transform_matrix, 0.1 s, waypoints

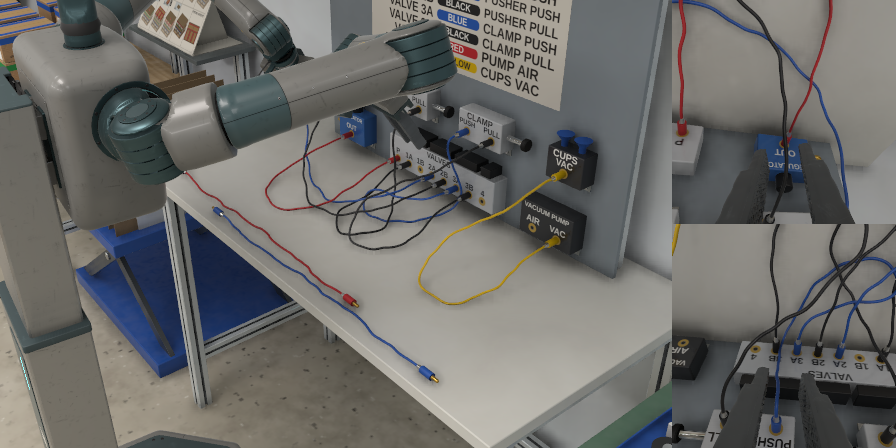R 680 -88 236, 57 1 -82, -1 100 0, 30. L 627 265 213, 50 28 -82, -48 87 0, 30. Base. Camera -260 -1380 979, 43 75 -51, 86 -51 -3
right matrix: -0.823 -0.013 0.569 0.680 -0.009 1.000 0.008 -0.088 -0.569 0.001 -0.823 0.236; gripper: 0.030
left matrix: -0.715 -0.484 0.505 0.627 -0.398 0.875 0.276 0.265 -0.575 -0.004 -0.818 0.213; gripper: 0.030
base: 0.000 0.000 0.000

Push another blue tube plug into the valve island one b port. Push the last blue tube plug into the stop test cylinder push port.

right matrix: -0.817 0.128 0.562 0.682 0.105 0.992 -0.073 -0.134 -0.567 -0.001 -0.824 0.232
left matrix: -0.669 -0.584 0.459 0.601 -0.480 0.812 0.333 0.260 -0.567 0.003 -0.823 0.199
base: 0.000 -0.001 0.000
